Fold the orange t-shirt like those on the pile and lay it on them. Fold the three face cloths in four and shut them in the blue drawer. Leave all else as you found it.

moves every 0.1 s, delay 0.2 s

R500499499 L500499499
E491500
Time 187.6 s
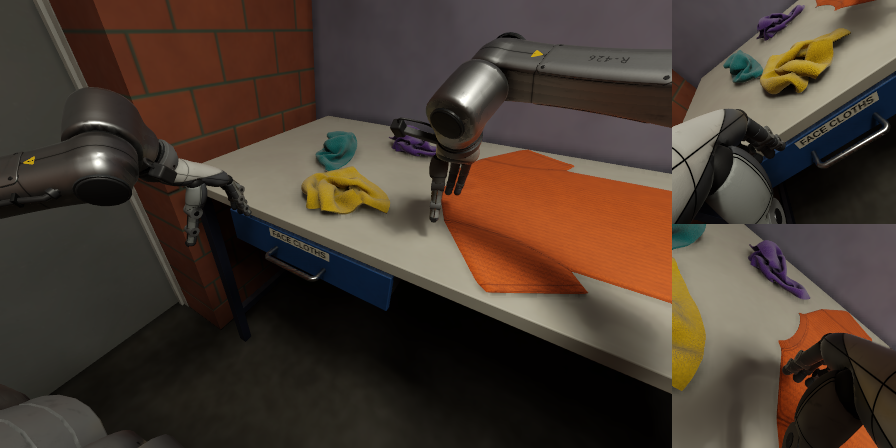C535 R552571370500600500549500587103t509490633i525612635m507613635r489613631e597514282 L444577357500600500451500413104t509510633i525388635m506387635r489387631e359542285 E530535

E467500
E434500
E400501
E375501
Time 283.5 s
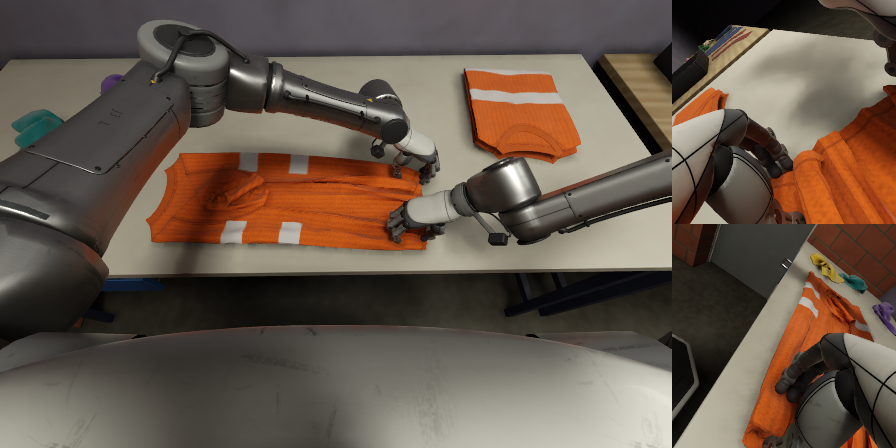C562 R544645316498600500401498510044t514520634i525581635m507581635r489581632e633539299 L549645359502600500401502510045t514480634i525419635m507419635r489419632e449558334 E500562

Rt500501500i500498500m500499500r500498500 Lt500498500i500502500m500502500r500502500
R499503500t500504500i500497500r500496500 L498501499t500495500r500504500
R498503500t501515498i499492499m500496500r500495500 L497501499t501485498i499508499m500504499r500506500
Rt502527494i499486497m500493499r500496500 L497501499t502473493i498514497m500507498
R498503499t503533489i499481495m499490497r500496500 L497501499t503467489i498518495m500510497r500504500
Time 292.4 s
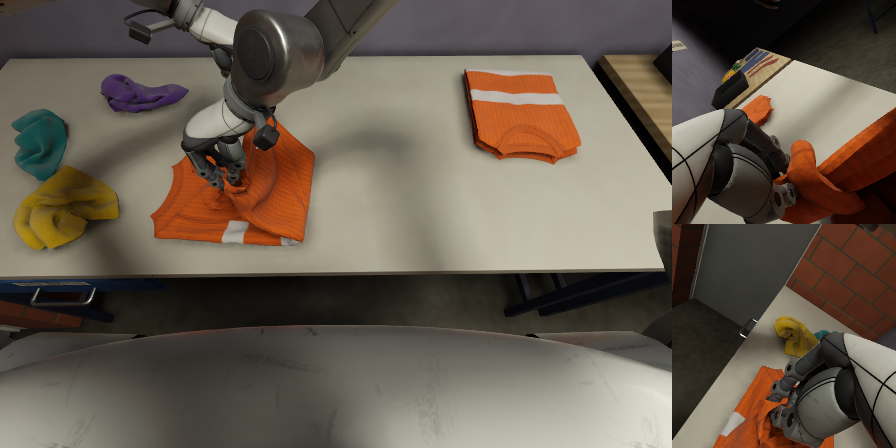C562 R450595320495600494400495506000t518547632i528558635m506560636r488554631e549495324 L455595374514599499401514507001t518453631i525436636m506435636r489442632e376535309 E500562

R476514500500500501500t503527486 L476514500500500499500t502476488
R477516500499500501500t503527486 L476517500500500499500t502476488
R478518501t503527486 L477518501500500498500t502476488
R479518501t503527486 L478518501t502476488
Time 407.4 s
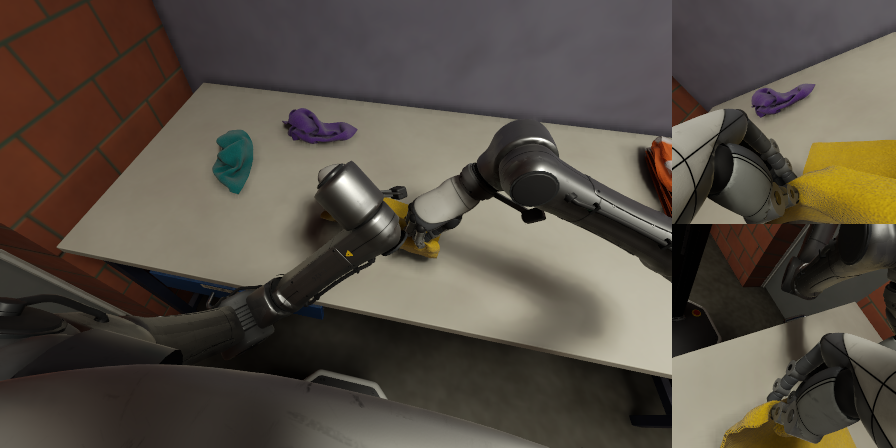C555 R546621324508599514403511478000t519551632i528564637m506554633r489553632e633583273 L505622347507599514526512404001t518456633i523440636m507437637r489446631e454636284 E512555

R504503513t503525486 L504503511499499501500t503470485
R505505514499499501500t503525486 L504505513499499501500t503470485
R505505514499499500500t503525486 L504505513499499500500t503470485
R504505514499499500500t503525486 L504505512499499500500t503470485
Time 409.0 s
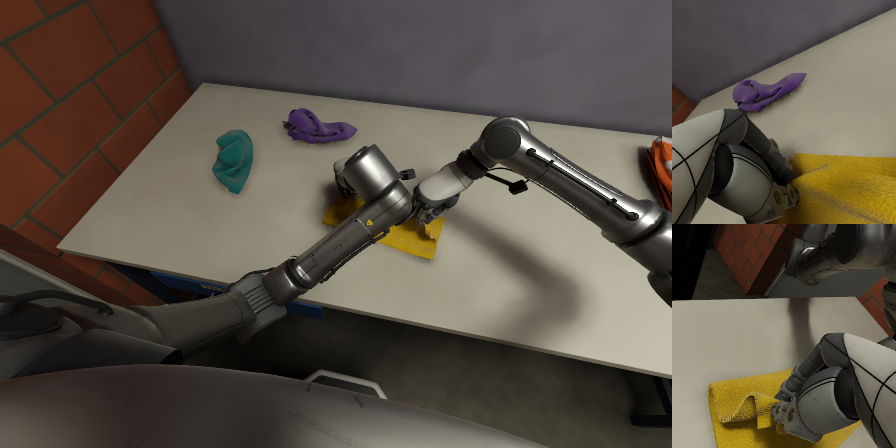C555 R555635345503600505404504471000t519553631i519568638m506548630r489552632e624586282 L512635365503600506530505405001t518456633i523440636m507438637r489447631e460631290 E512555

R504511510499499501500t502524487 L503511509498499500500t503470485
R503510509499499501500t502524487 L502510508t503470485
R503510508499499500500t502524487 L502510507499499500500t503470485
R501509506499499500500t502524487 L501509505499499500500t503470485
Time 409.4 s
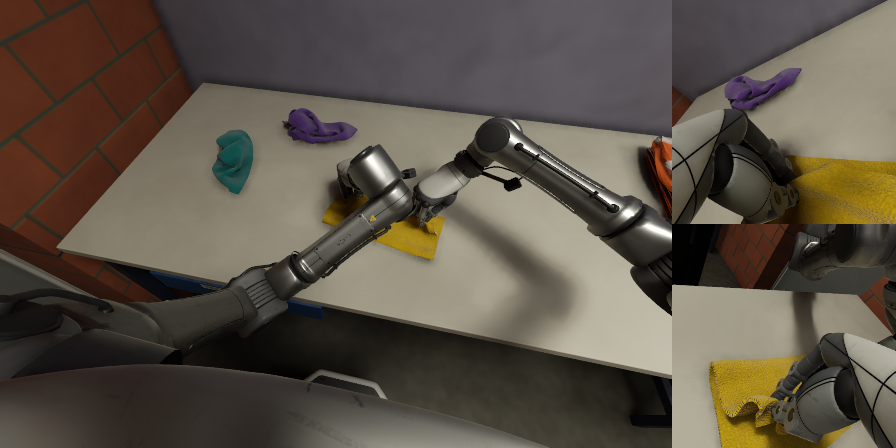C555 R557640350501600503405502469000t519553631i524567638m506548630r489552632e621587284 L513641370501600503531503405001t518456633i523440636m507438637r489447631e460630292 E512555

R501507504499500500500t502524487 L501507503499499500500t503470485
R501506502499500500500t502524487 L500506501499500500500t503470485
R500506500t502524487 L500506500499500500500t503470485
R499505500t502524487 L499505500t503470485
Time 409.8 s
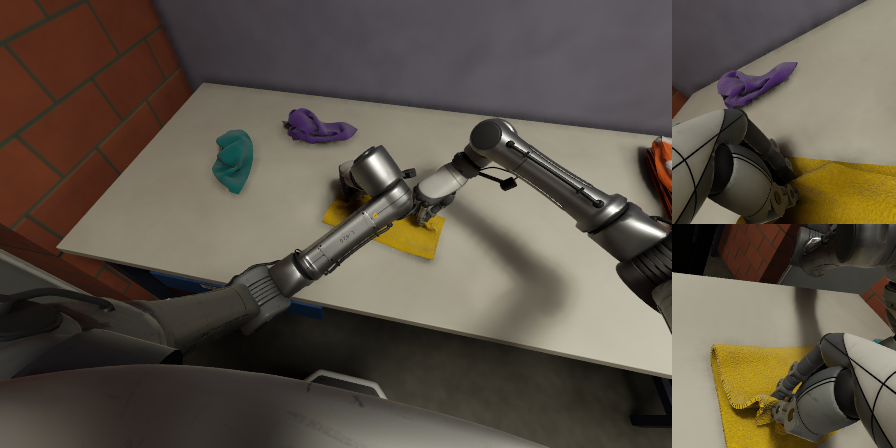C555 R558644353501600501405501469000t519553631i524567638m506548630r489552632e619588286 L514645372501600502532501405001t518456633i523440636m507438637r489447631e461630293 E512555

R499503500499500500500t502524487 L499503500t503470485
R499501499t502524487 L499501500500500500500t503470485
R499500499500500500500t502524487 Lt503470485
Rt502524487 Lt503470485
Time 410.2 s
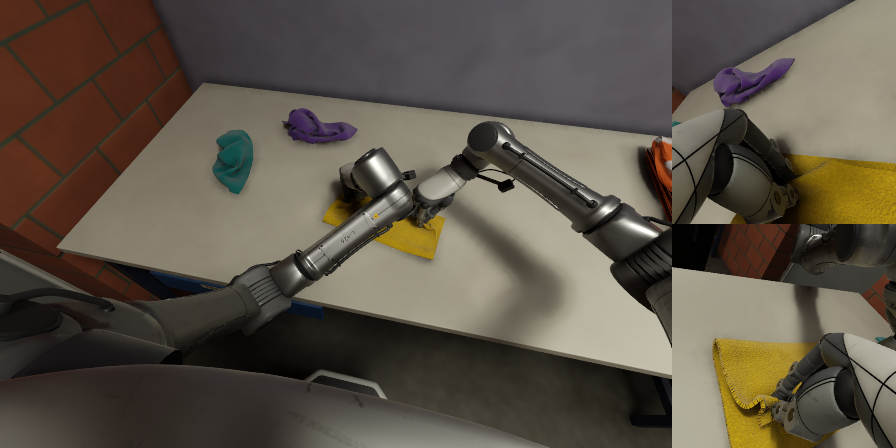C555 R558646353500600500405500468000t519553631i524567638m506548630r489552632e618589287 L514647372500600501532501405001t518456633i523440636m507438637r489447631e462630293 E512555

Rt502524487 Lt503470485
Rt502524487 Lt503470485
R500500499t502519490i497473490m500502501r499501500 L499500500t503474488i499517492m499512494r500499500
R501500500t500508497i498480494m500505503r499503500 L499500501t501486495i500510496m499508496r500497500
R502500500t498492502i500491497m501511505r500508500 L498500502t499502500i501499499m500501498r500492500
R502500500t498487503i500495497m501511504r500508500 L498500502t499506501i501497500m500500499r500492500
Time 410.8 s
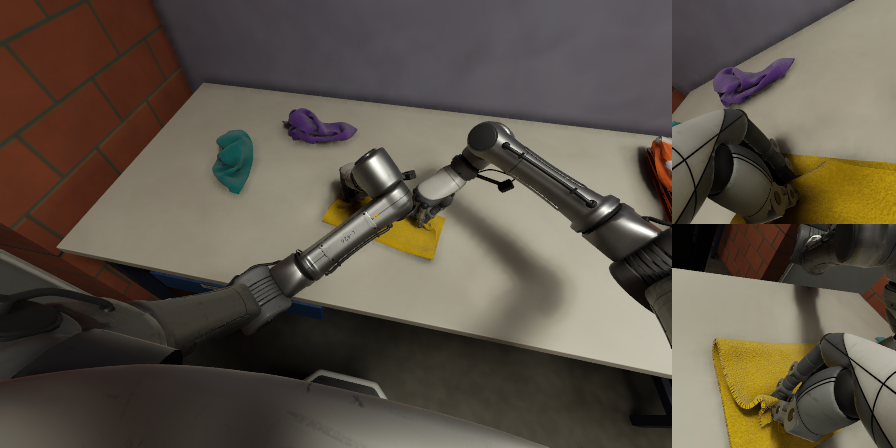C555 R558646353500600500405500468000t519553631i525567638m506549631r489552632e618589287 L515647372500600501532501405001t518456633i524440636m507438637r489446631e462630293 E512555

R502500500t498487503i499492497m501512504r500506500 L498500502t499507501m500499498r500491500
R502499500t498487502i499493497m501512504r500503500 L498500502t499506501i501497500r499492501
R502499500t498491501i499494497m501513504r500503500 L498499502t499506501i500496500m500496500r499491500
R502499500t499496500i499495497m501513504r500503500 L498499502t499505500i500496500r500496500
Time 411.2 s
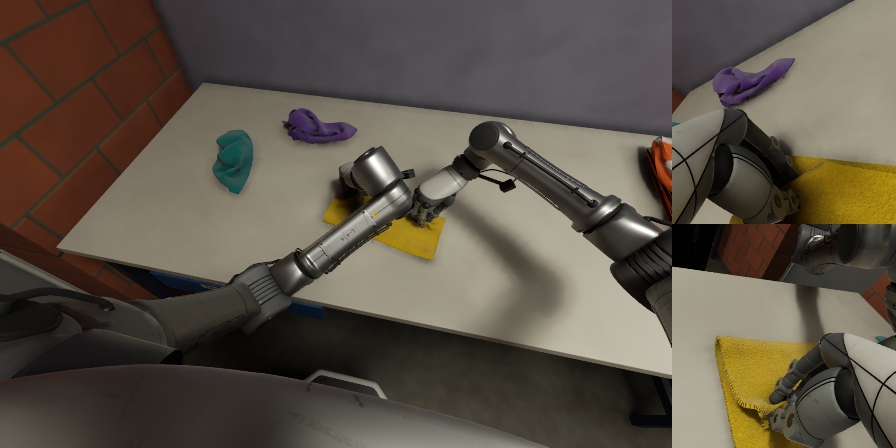C555 R559647353500600500405500468004t517540634i526566637m506556633r488561631e618589286 L514647373500600501532501405009t516462634i525437635m507437635r489437631e461629294 E512555

R502499500t500500499i499497498m500513503r500504500 L498499502t499505500i500496500m500496501
R502499500i498497498m500513503 L498499502
R501499500t500499500i498499498m500514502r500504500 L498499502t499504499i500497500m500497500r500498500
R501500500t500498500i499500498 L498499502
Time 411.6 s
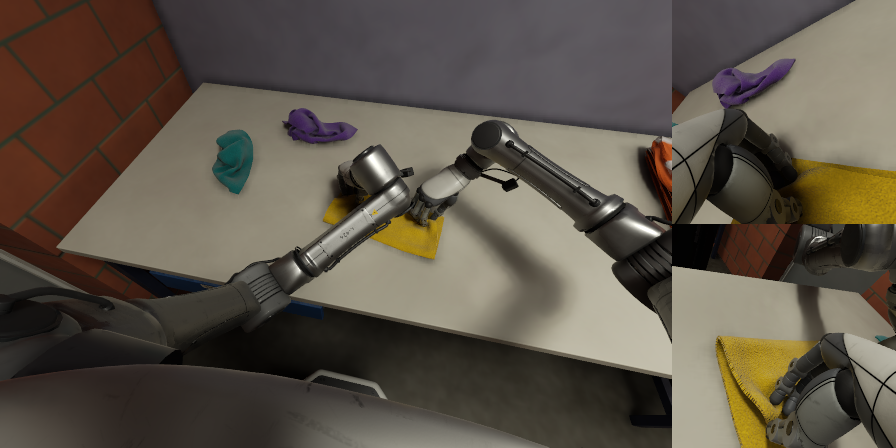C555 R561646354500600500405500468014t516535634i526566635m506565635r488565631e618588286 L514647375500600501532501405020t515469635i525433635m507433635r489431631e461629294 E512555

R501500500t499496500i499503499m500509500r500505500 L498499502t499504499i500496500m500496500r500496500
R502499500i500504500r500503500 Lt500501500
R502499501t499495500i500506501m500506500r500505500 L498499501t500501500i500495500m500495500r500496500
R502499501t499493500i500509501m500507499r500507500 L498499502t499504500i500493500m500493500r500493500
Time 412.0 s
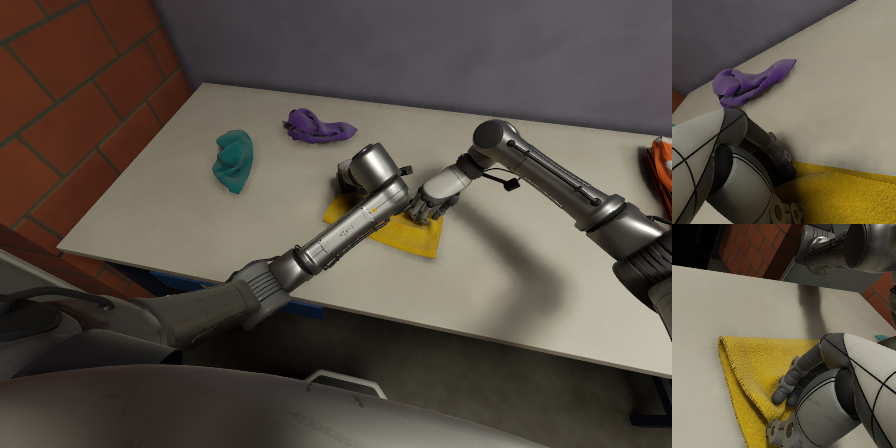C555 R562647354500600500405500468023t516533634i524568633m506577636r488570631e619588286 L513647376500600501532501405028t515473634i525429635m507429635r489428631e461629295 E512555

Rt498491500i500513501m500509499r500509500 Lt499505500i500493500m500493500r500493500
Ri500512500
Ri500509500m500503499
Rm501498500
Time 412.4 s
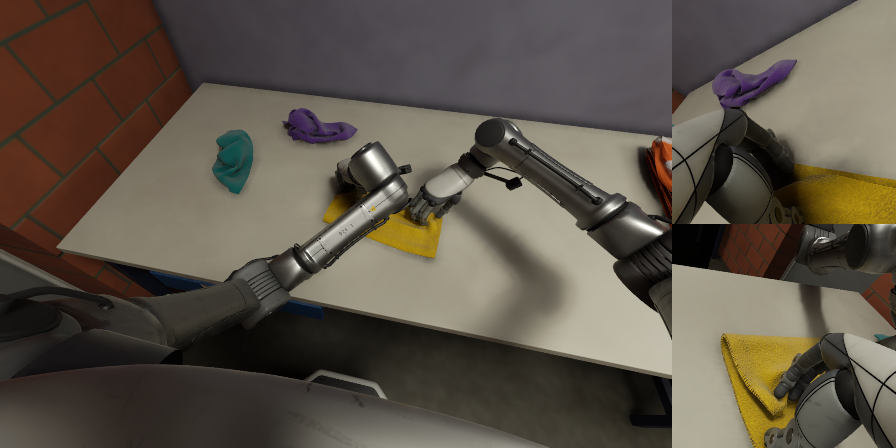C555 R563646355500600500405500468044t514523634i524581635m506588635r488579631e619588286 L513647376500600501532501405040t514477634i525421635m507421635r489420631e461628295 E512555

Ri500502501m501496500
Rm501494500 L499499500
Ri501500501m500493500
Ri501500501m500493500
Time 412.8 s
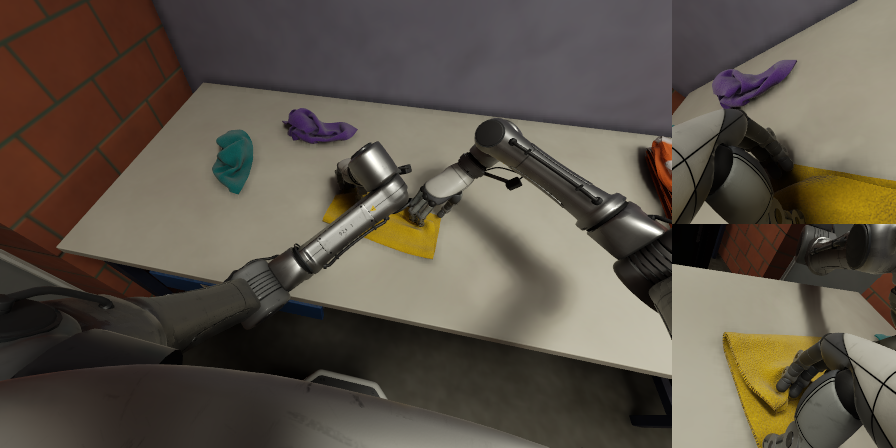C555 R563646355500600500405500468046t514522634i524583635m507586635r488580631e619588286 L513647377500600501532501405041t514478634i525420635m507421635r489420631e461628295 E512555

Ri500500501m500494500
R498499499i500499500m500495500 L498499499
Ri500498500
hold
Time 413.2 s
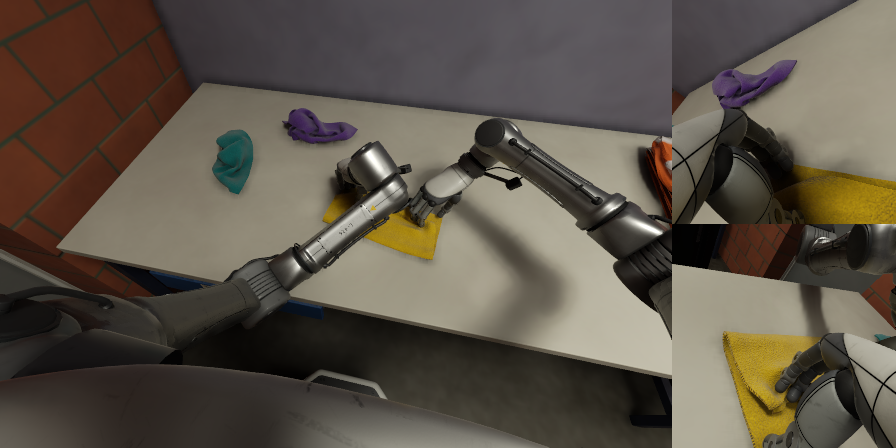C555 R562646354500600500405500468042t514522634i525582636m507580635r488580631e618588286 L513647377500600501532501405041t514478634i525420635m507421635r489420631e461628295 E512555

Ri500499500
hold
Ri500499500
R499496499m500500499 L498497500
R499493499i499499500m500501500 L498493500
R499489500 L499489499
R499487499m500502500 L500487499
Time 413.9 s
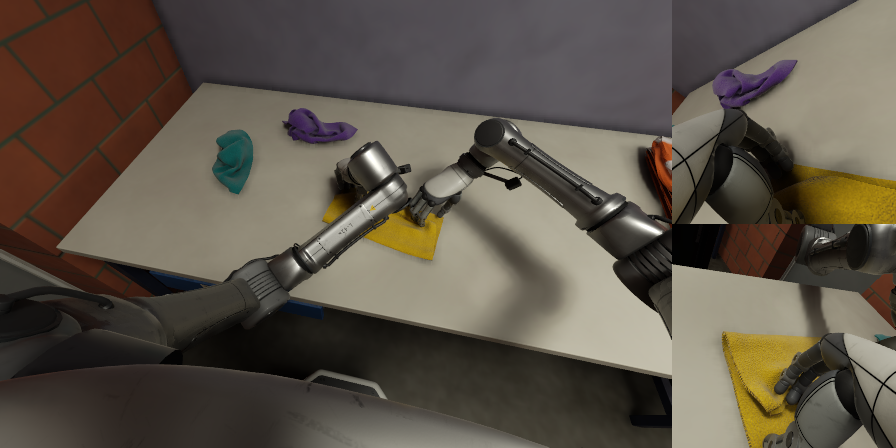C555 R562646354500600500405500468040t514522634i525580636m507578635r488580631e619587286 L512646377500600501532501405041t514478634i525420635m507421635r489420631e461628296 E512555

R499486499m500502500 L499487499
R499486499i500499499 L499487499
R499486499 L499486499
R499487499500501500500t500499500m500502501r500501500 L499486499500501501500
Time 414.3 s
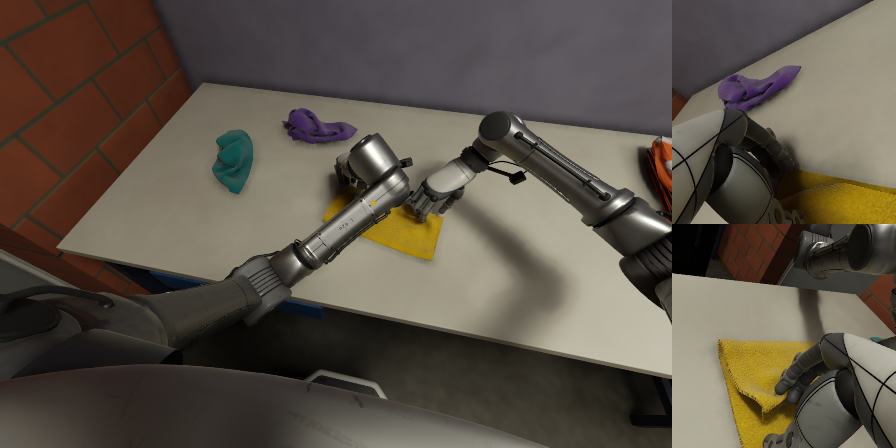C555 R562641355500600500405500468041t514522634i524580636m507579635r488580631e620585287 L512641377500600501532501405041t514478634i525420635m507421635r489420631e462627297 E512555

R500487499500504501500 L498487499500503501500e496496508
R501487498500507501500i501501500m500502500 L496487499501506500500
R503488497500510501500m500502500 L491486499502507500500
R506488496500511501500t500499500r500501500 L487487498502508500500
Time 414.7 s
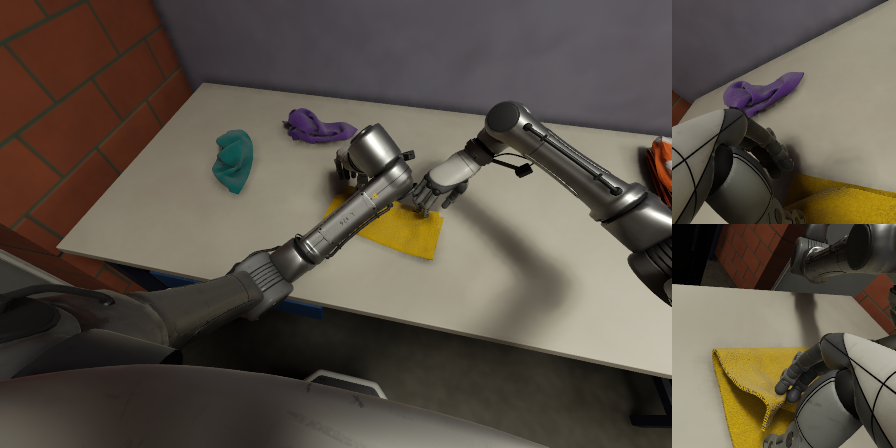C555 R562634354499600500404499473042t514521634i525580635m506581636r488581631e622583285 L512635376500600502528502404041t514478634i525420635m507421635r489420631e461626299 E512555

R509487495500510502500m500499500 L484487498502508500500
R511487495500510502500i499501501m500499500 L480487499502508500500t500501500m500499500r500499500e479501504
R513488494500510501500 L477487500502508500500e467497510
R515488493500510501500t500499500m500501500r500501500 L473487500502508500500e463496509
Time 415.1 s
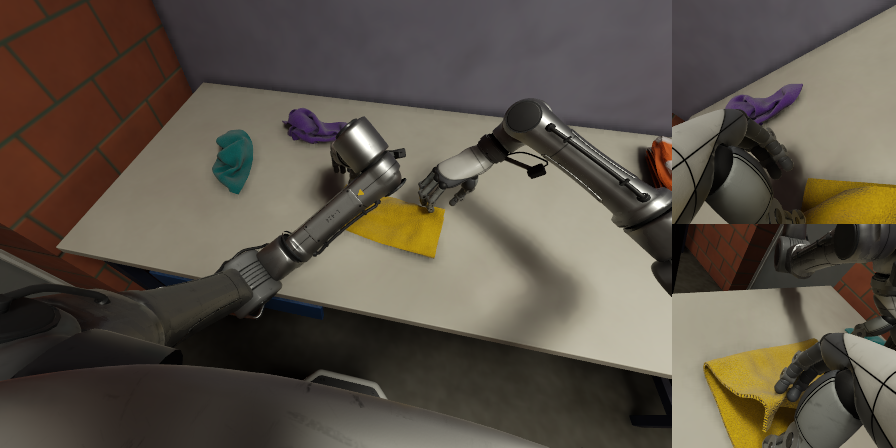C555 R566629353497600501401497489044t514521634i525581635m506581635r488582631e628582280 L506629376500600505516505401042t514478634i525420635m507420635r489420631e453627300 E512555

R517488492500510501500 L469487499501508500500e466498504
R518489491500511502500t500499500 L466488498501507500500i500499500e468500499
R520489490500510502500 L463487498502507500500
R523488489500510501500t500499500i500501500m500501500r500501500 L460487499502508500500
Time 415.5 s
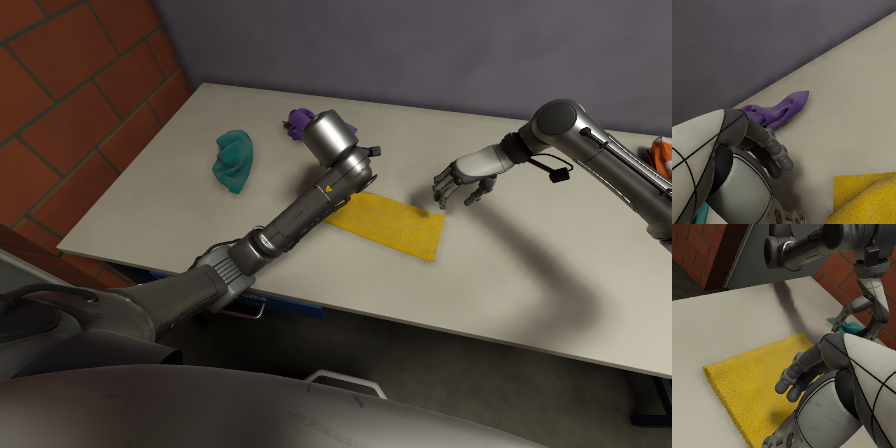C555 R574625350496600501400496505045t514520634i525582636m506582636r488582631e635580271 L493624376500600507504507400043t514479634i525420635m507420635r489419631e438626302 E512555

R525489489500510501500 L457487500502508500500
R525489489500510501500t500499500e516489477 L455488499502508500500
R527489488500511501500 L452488499502508500500
R528488487500511501500t500499500i500501500m500501500r500501500 L450488499501507500500
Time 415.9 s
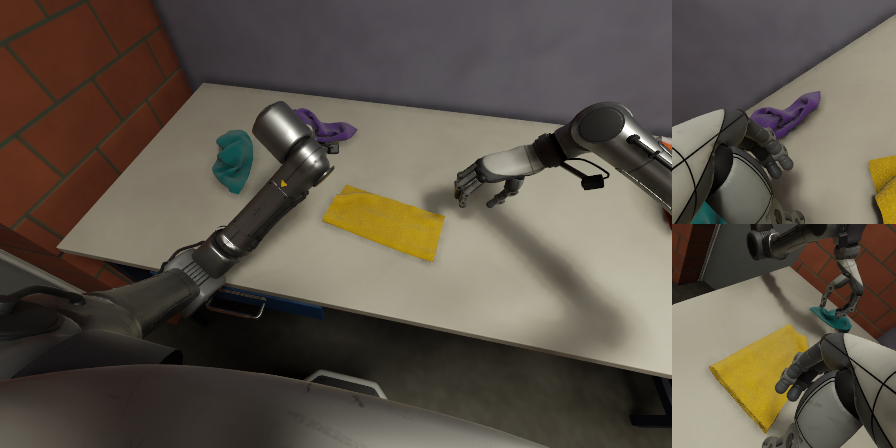C555 R585620346494600502402494520047t513519634i525582636m507583636r488583631e642576261 L476619377501599511492511401043t514479634i525419635m507420635r489419631e422626299 E512555

R530489486500510502500 L448487499501507500500
R530490487500509501500 L449488498502507500500t500501500m500499500r500499500
R525492490500508501500 L458490499502506500500
R517495492499506501500 L469493499501504500500
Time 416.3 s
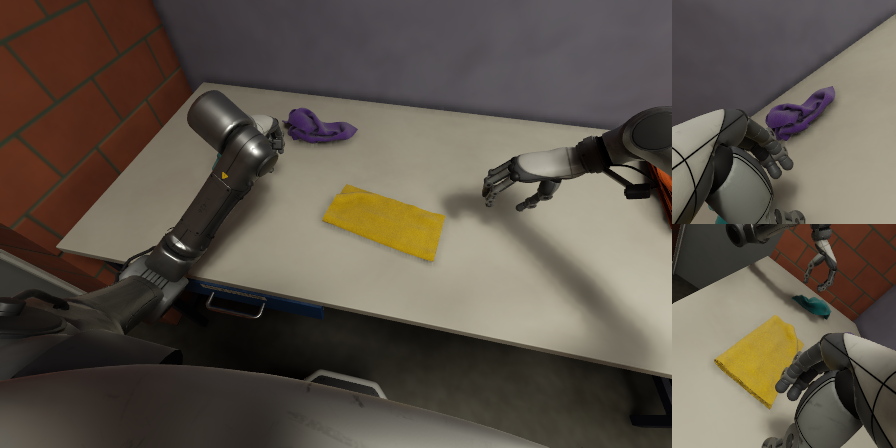C555 R596616341492600504406492533048t513519634i525583636m507584636r488584631e649571249 L457614377502599512482513402043t514479634i525419635m507420635r489419631e405623293 E512555

R509498496 L484496499
L495498500
L499500500500500500500
R499499499
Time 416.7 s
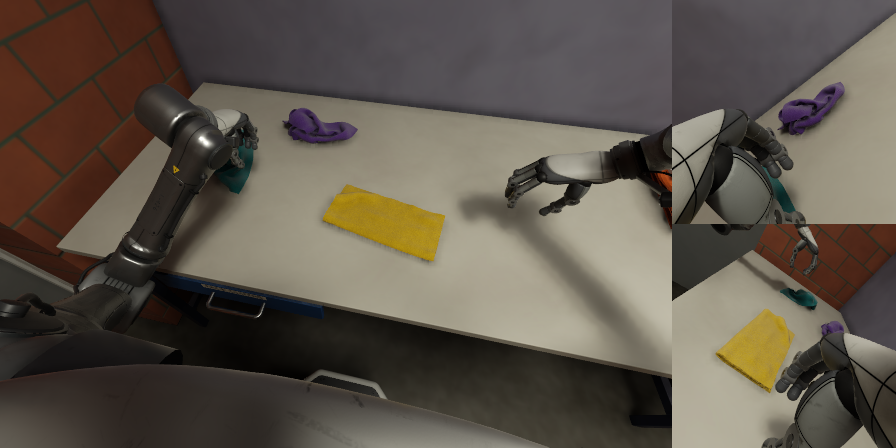C555 R603614339492600503409491540049t513518634i525583636m507584636r488584631e650569245 L446612377503599514477514404044t514480634i525419635m507419635r489418631e399621291 E512555

hold
hold
hold
B502505502
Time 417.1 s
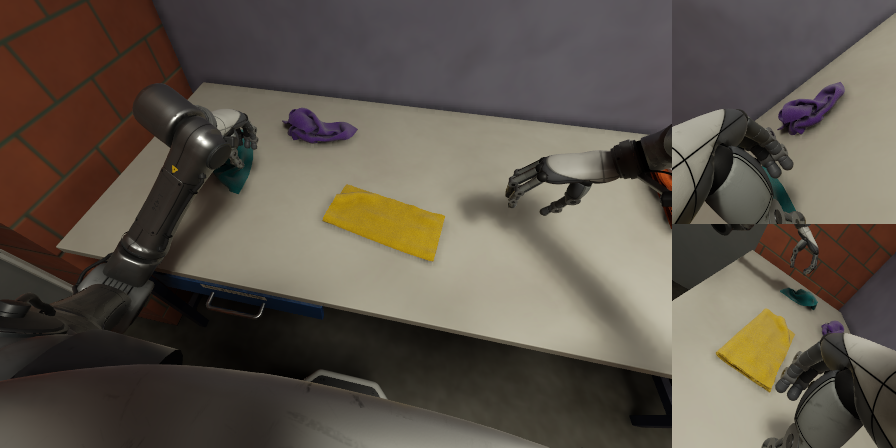C555 R602614339492600503409491540049t513518634i525583636m507584636r488584631e650569245 L446612377503599514477514404044t514480634i525419635m507419635r489418631e399621291 E512555

R499499499 B506516507
B511530512
R494498502500500499500 B516542517
B518549520
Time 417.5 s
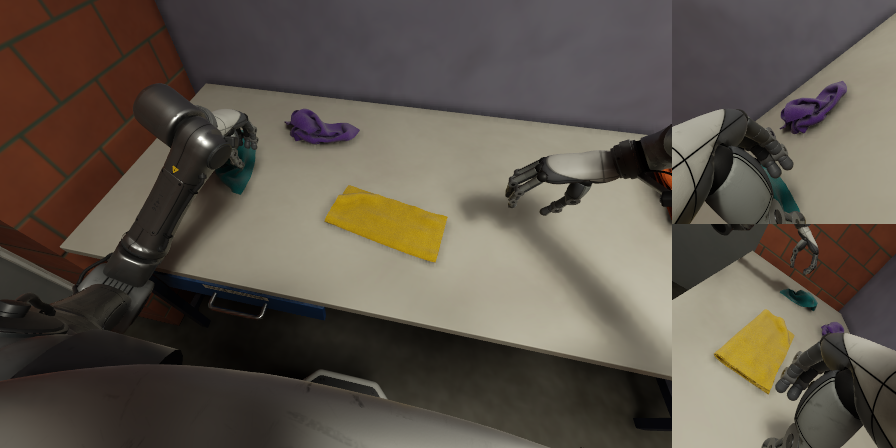C555 R601615339491600503409490540049t513518634i525583636m507584636r488584631e646569249 L445611377502599514477514404044t514480634i525419635m507419635r489418631e394621292 E512555

B519551521
B518547520
B514538516
B509525511
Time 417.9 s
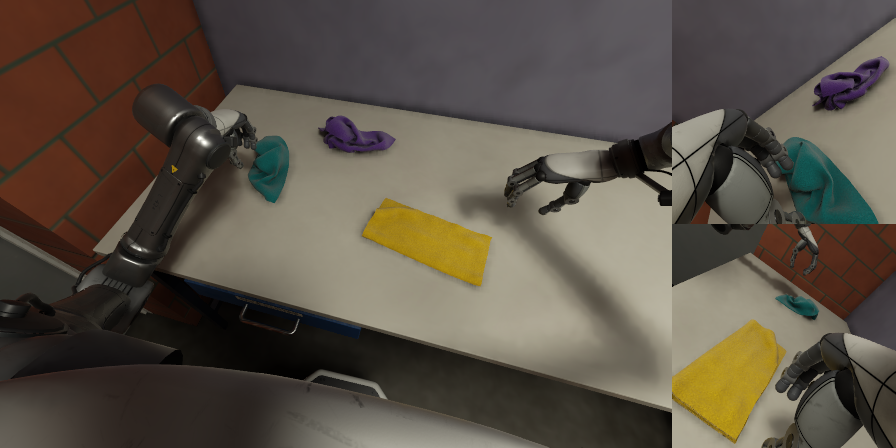C555 R603614338492600503409492540049t513518634i525583636m507584636r488584631e649569247 L446612377503599513477514404044t514480634i525419635m507419635r489418631e397621291 E512555

B504511505
hold
hold
hold
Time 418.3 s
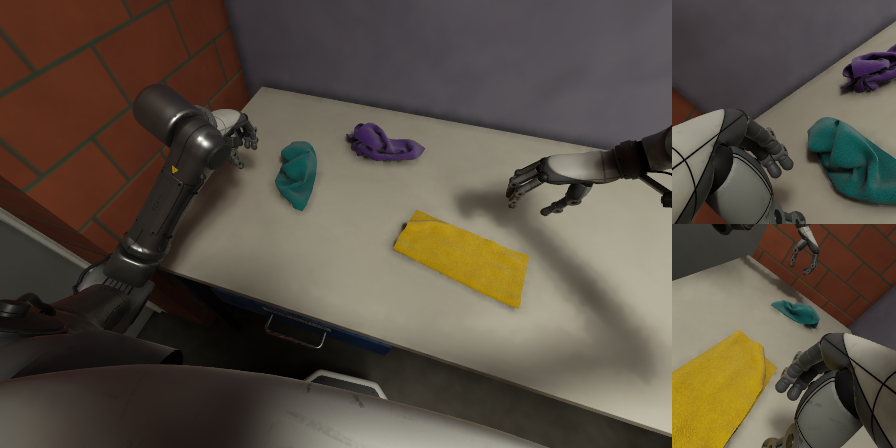C555 R603614338492600503409491540049t513518634i525583636m507584636r488584631e651569244 L447612376503599514477514404044t514480634i525419635m507419635r489418631e400621290 E512555

hold
hold
hold
hold
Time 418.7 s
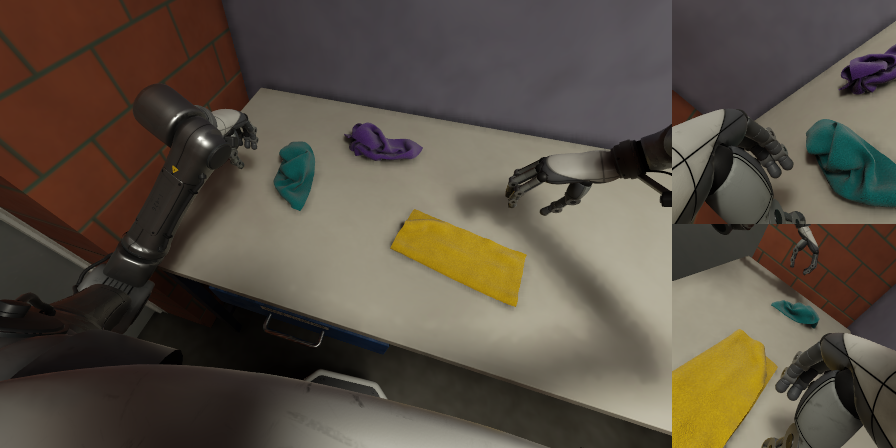C555 R602614339492600503409491540049t513518634i525583636m507584636r488584631e650569245 L446612377503599514477514404044t514480634i525419635m507419635r489418631e399621291 E512555

hold
hold
R487499502500502500500 L499499498
R474499505500505500500m500499500r500499500 L498499497500501500500
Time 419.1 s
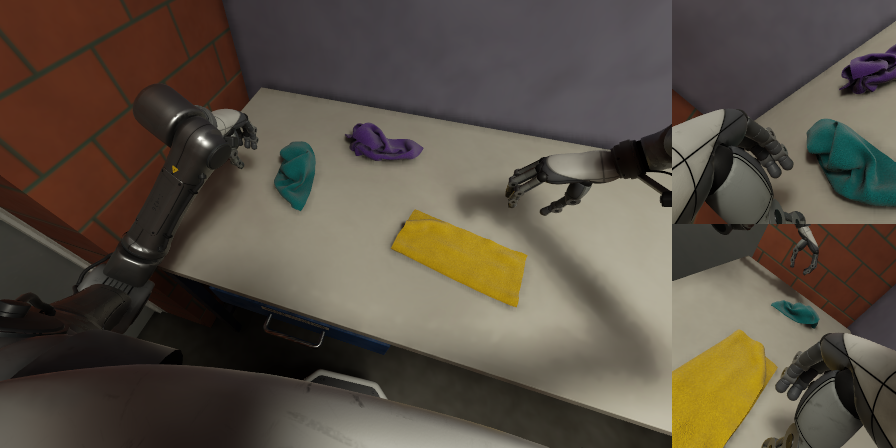C555 R602614339492600503409491540049t513518634i525583636m507584636r488584631e650569245 L446612377503599514477514404044t514480634i525419635m507419635r489418631e399621291 E512555

R460499509500509499500 L496499496501502500500
R451500511500511499500t500501500i500499500 L496498495501503500500
R446500512500512500500 L495497494500503499500
R446500512501512500500i500498500r500499500 L495497494500503499500
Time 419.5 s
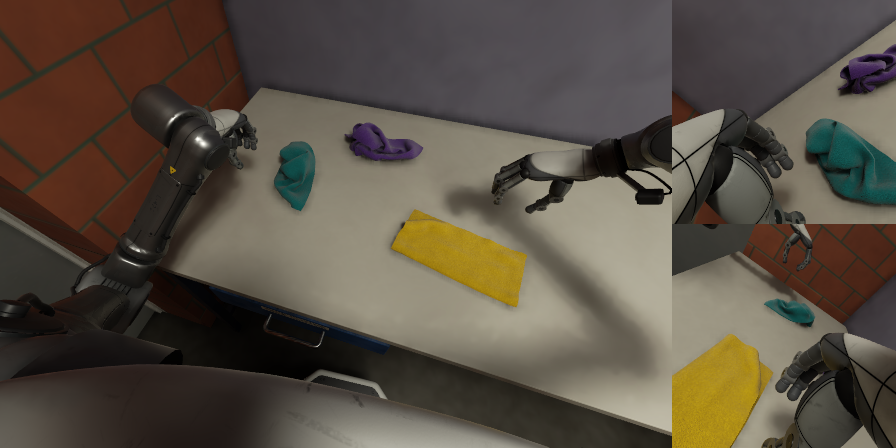C555 R587615342493600503414492550048t513518634i525583636m507583636r488583631e648572250 L445611375503599514475515404044t514480634i525419635m507419635r489418631e398621289 E512555

R447501511501512500500i500499500m500499500 L495497494501502500500
R448501511501512500500 L495496494501502500500
R449502512501512500500t500501500m500499500 L494496494501503500500
R450502512501512500500i500499500m500499500r500499500 L494496494501503499500
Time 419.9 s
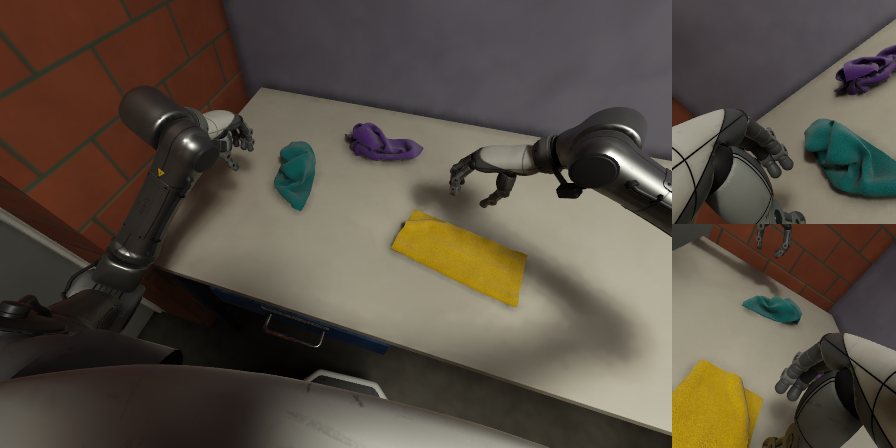C555 R568615347494600504423493563046t513519634i525582636m507582636r488583631e641581262 L444611373504599515472515405044t514480634i525419635m507419635r489418631e395621287 E512555

R451503511501513500500t500501500 L494496494500503499500
R452503511501513500500t500501500m500499500r500499500 L494496493500503500500
R453504511500512500500t500501500 L493496493
R454504510500512500500t500501500i500499500m500499500r500499500 L493495493501502500500
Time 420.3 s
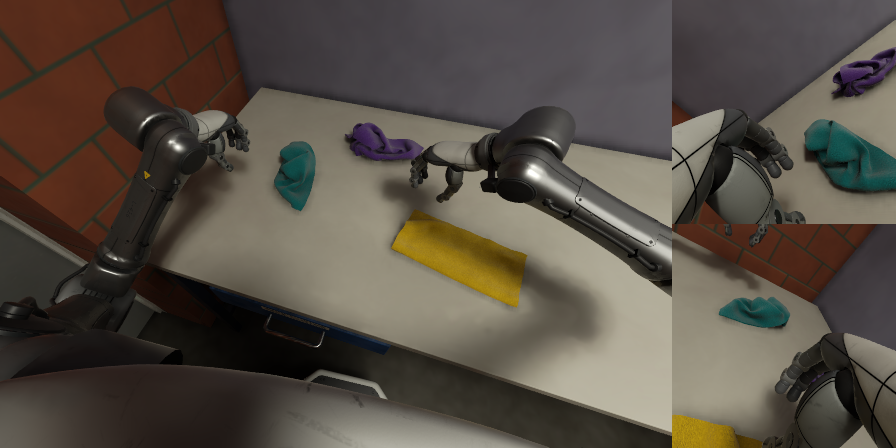C555 R544617354495600505437493578045t514520634i525581636m507581635r488582631e627591275 L441609371505599515467516407044t514480634i525419635m507419635r489418631e392620285 E512555

R455504510501512499500t500501500 L494495493501503500500
R456504510501512499500t500501500m500499500 L494495493500503499500i500499500
R457505511500511499500t500501500 L493495493500503499500
R456507511500511500500 L492494493501504500500t500501500m500499500r500499500
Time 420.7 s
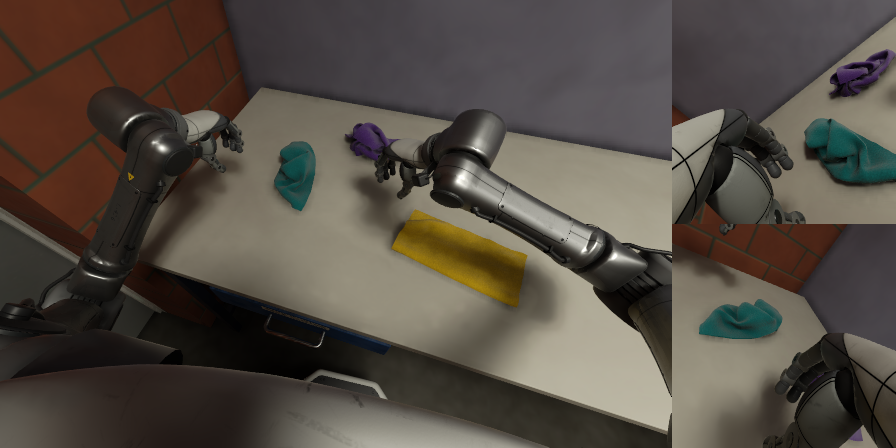C555 R527618358496600506450493586043t514521634i525580636m507580635r488581631e609599287 L439608369506599516464517408044t514480634i525419635m507419635r489418631e389619282 E512555

R454509512500510500500 L491493492501505500500
R453511512500510499500t500501500i500499500r500499500 L489492492501505499500i500499500
R453513513500509499500 L487491491501505499500
R454515513500509500500 L487491491501505500500t500501500i500499500m500499500r500499500
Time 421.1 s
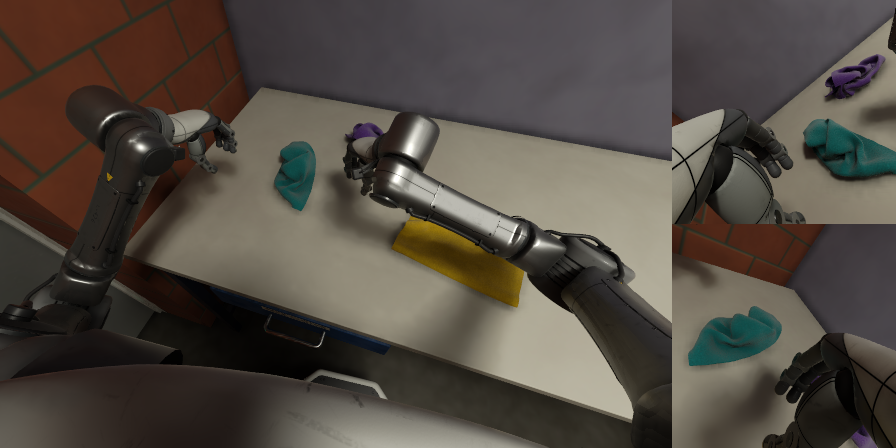C555 R506622364498600505466495594042t514522634i525580636m506580635r488581631e588603296 L434605366508598517458519411046t514480634i525418635m507418635r489417631e385617278 E512555

R457516512500510500500 L488491491500505500500
R460516511500510499500m500499500 L489491492500505500500t500501500i500499500
R466516510500509499500e459497506 L490492493501505499500
R472516508500509500500e465497503 L491493494501505499500t500501500i500499500r500499500
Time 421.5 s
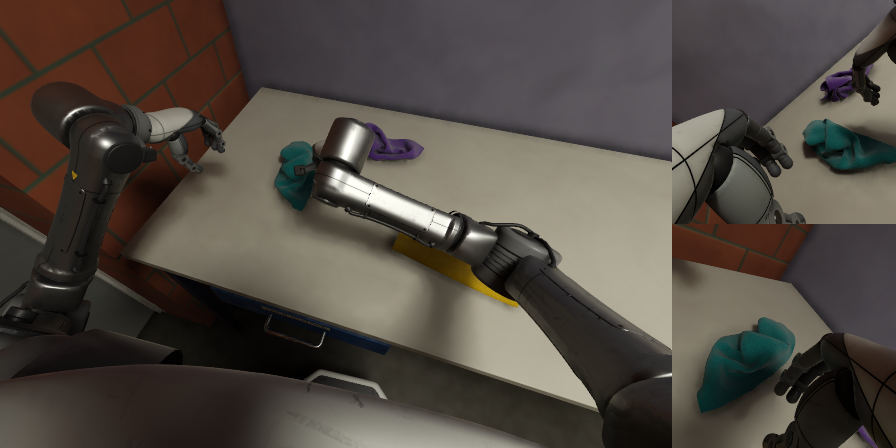C555 R489628369498600504478496597041t514522634i525579636m506580635r488580631e567604300 L429602363510598517452519414047t513481634i525418635m507417636r489417631e380614275 E512555

R481514505501509500500e473499500 L494494495501505500500
R488513502500507500500e483497502 L497495495500504500500
R494512501500505500500e492495504 L500497496
R497511500e497495503 L501497497500501500500
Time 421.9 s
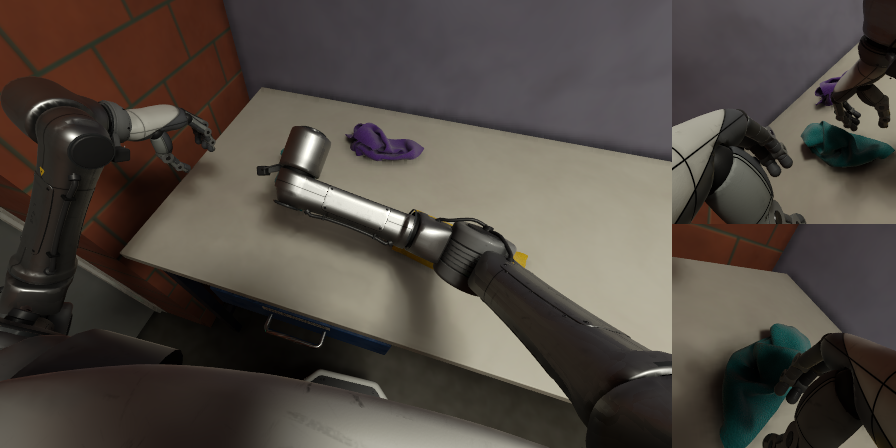C555 R478635373500600503491497600040t514522634i525579636m506579635r488580631e556603301 L426600361511598518446521418049t513482634i525417635m507417636r489416631e378613273 E512555

R498510500e497498501
R499510500500501500500e496500499 L500497497500501500500
R499510499e496499500 L500497497500501500500
R498510499e498497502 L500498498500501500500
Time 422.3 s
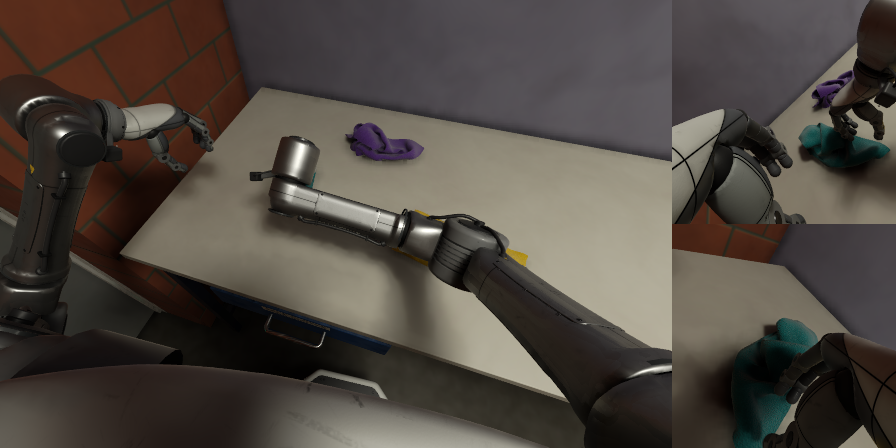C555 R476640374500600503494497600040t514522634i525579636m506579635r488580631e554602302 L426599360512598517445521419049t513482634i525417635m507417636r489416631e377612273 E512555

R499509499500501501500e499496503 L500498498500501500500
R500508500e499496503
R500508500499501500500e498495504 L501498498500501500500
R500508499e498495504
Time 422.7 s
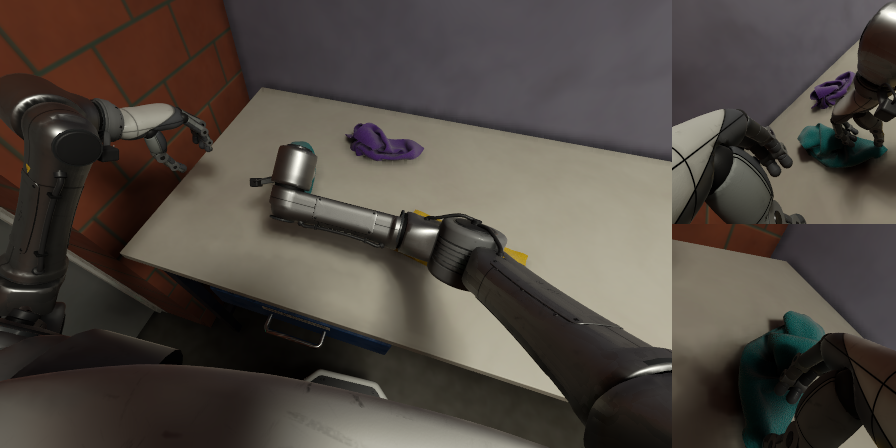C555 R475645374500600503496497600040t514522634i525579636m506579635r488580631e555601303 L425598360512598517443521420049t513482634i525417635m507417636r489416631e377612272 E512555

R500505499e500494504
R501503499e501494504
Re499497502
R501502499i501500500
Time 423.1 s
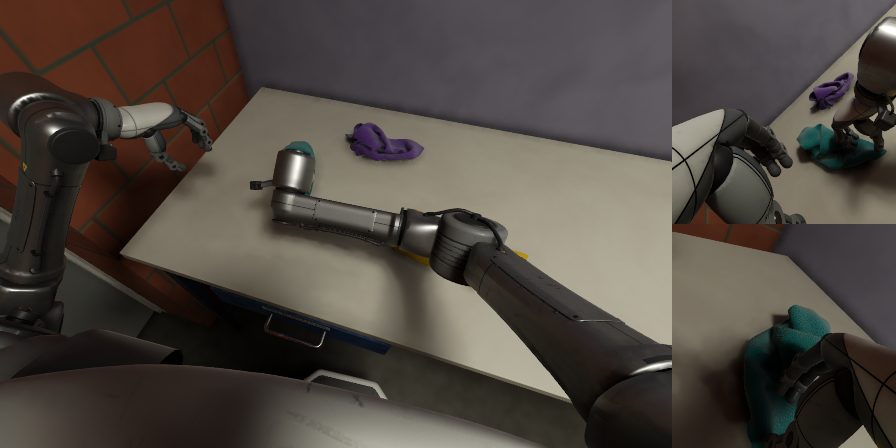C555 R475647374500600502496498600040t514522634i524579636m506579635r488580631e555598305 L426598359512598517443521421049t513482634i525417635m507417636r489416631e377612273 E512555

Ri501500499
R501502498
Rt500501500
hold
Ri500500501
L502498498
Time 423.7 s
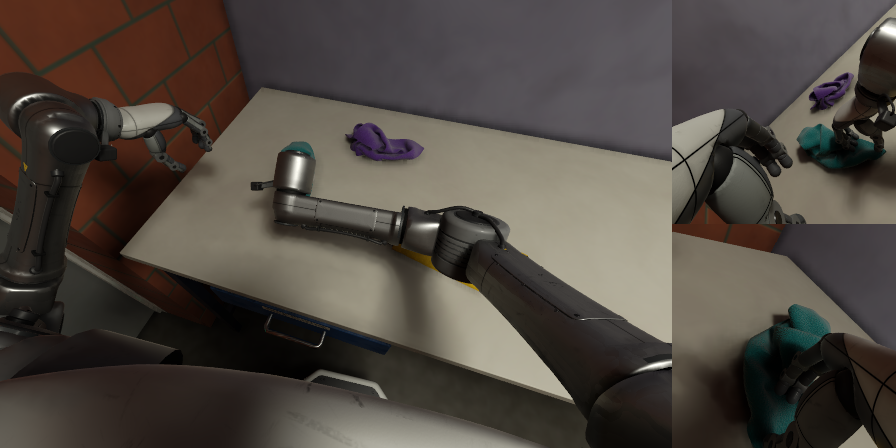C555 R475648374500600502496498600040t514523634i525579635m506579635r488580631e555598305 L426598360512598517443521421049t513482634i525417635m507417636r489416631e377612273 E512555

hold
L502499499
hold
hold
Rt500502500m500499500r500496500
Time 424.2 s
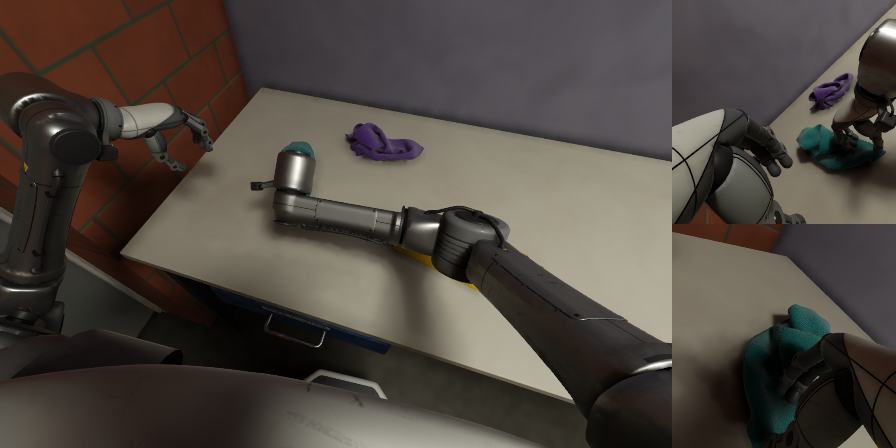C555 R475648374500600502496498600039t514523634i525579635m506579635r488580631e555598305 L426598359512598517443521421049t513482634i525417635m507417636r489416631e377612273 E512555

R501502500t501510498i499495499m500497499r500493500
Rt502521495i499489498m500494498
R500501500t503531490i498482496m500491497
Rt502526491i499483496m500491498r500497500
R501500500t501517493i499487496m500492498r500496500
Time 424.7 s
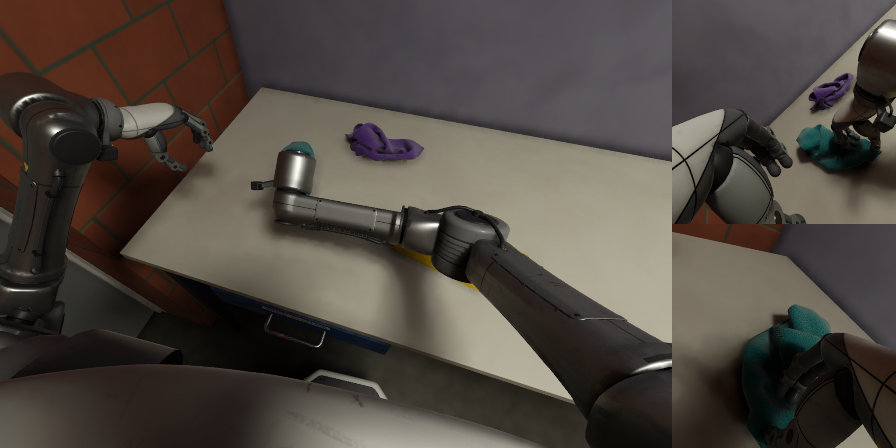C555 R475648375500600502496498600012t518543630i524569633m506572633r488573631e555598305 L426598359512598517443521421049t513482634i525417635m507417636r489416631e377612273 E512555

Rt500512495m500494499r500495500
R501500500t500511495i499489497m500494499r500495500
Rt500511496
R501500501t500513495i499488497m500494499r500497500
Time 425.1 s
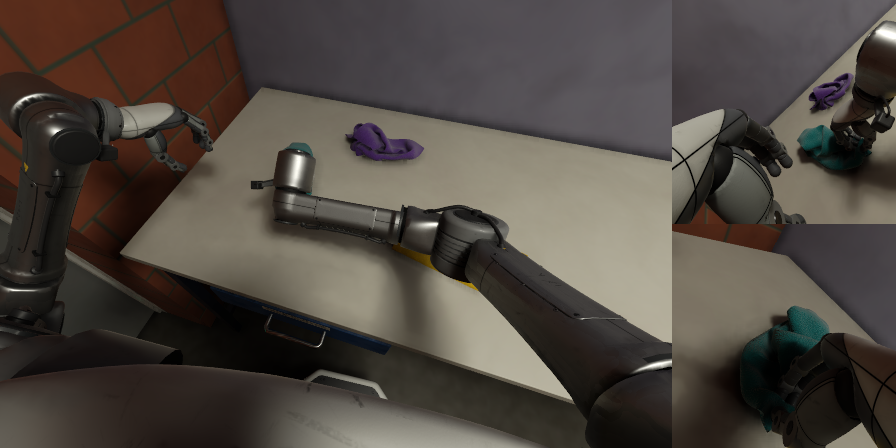C555 R475648375500600502496498600003t518547629i524566633m507568633r488569631e554598305 L426598359512598517443521421049t513482634i525417635m507417636r489416631e377612273 E512555

Rt500515494i499487496m499494499r500497500
R501500501t501517493i499486495m499493498
Rt501518492i499485495m500492498r500498500
R500501500t501518492i498484495r500498500
